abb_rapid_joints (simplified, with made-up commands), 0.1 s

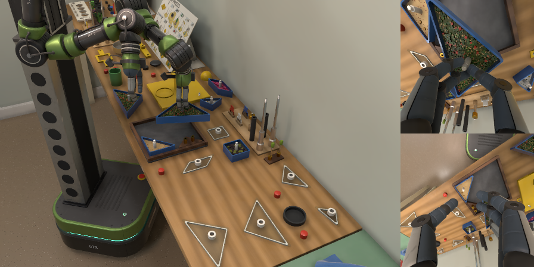R joints -10 -20 132 -40 -107 -104, 330 -242 1062, 0 4 -100, -18 98 4, 32, tips 0 -25 145, 12 24 146, -12 23 147. L joints -44 24 62 -24 -109 -47, 464 -100 940, 2 -12 -99, -5 99 -12, 0, tips 0 8 144, 12 -13 147, -12 -1 144. Torso joints 818. Base. Camera 769 -1292 1774, -16 77 -62, 98 20 0
T_ROB_R: MoveAbsJ [-9.9,-19.7,132.0,-39.9,-107.1,-104.1], v10, fine, tool0;
T_ROB_R: g_MoveTo 31.8;
T_ROB_R: Set_thumb [0.0,-25.2,145.4];
T_ROB_R: Set_index [11.5,24.0,146.1];
T_ROB_R: Set_middle [-11.5,23.5,146.7];
T_ROB_L: MoveAbsJ [-43.5,24.0,62.0,-23.9,-108.9,-46.5], v10, fine, tool0;
T_ROB_L: g_MoveTo 0.0;
T_ROB_L: Set_thumb [0.0,7.8,144.4];
T_ROB_L: Set_index [11.5,-13.4,146.9];
T_ROB_L: Set_middle [-11.5,-0.6,144.4];
Set_torso [817.7];
Set_base [0.0,0.0,0.0];

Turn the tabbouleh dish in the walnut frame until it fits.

T_ROB_R: MoveAbsJ [-9.9,-19.8,132.1,-39.8,-107.1,-104.1], v10, fine, tool0;
T_ROB_R: g_MoveTo 32.0;
T_ROB_R: Set_thumb [0.0,-24.6,145.3];
T_ROB_R: Set_index [11.5,24.1,146.0];
T_ROB_R: Set_middle [-11.5,22.9,146.0];
T_ROB_L: MoveAbsJ [-42.3,25.5,59.8,-16.3,-111.2,-30.9], v400, fine, tool0;
T_ROB_L: g_MoveTo 0.4;
T_ROB_L: Set_thumb [0.0,-1.8,140.6];
T_ROB_L: Set_index [11.5,-0.4,141.9];
T_ROB_L: Set_middle [-11.5,3.9,142.8];
Set_base [-0.1,-0.2,0.0];
